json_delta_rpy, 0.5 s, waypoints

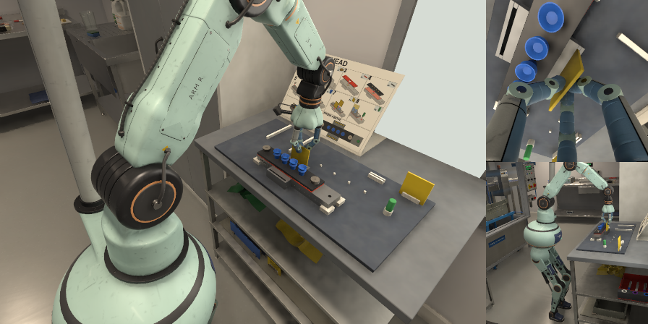R 485 48 99, -3 1 -100, 100 3 -3, 0, tips 0 -10 146, 5 4 145, -6 4 146. Base. Camera -92 -391 597, 48 62 -62, 78 -62 -2

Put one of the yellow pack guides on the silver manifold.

{"arm": {"position": {"x": 0.0, "y": 0.0, "z": -2.9}, "grip": 0.03, "thumb": {"thumb_x": 0.0, "thumb_y": -3.5, "thumb_z": 0.2}, "index": {"index_x": 3.3, "index_y": 1.3, "index_z": 0.4}, "middle": {"middle_x": -3.3, "middle_y": 1.3, "middle_z": 0.3}}}
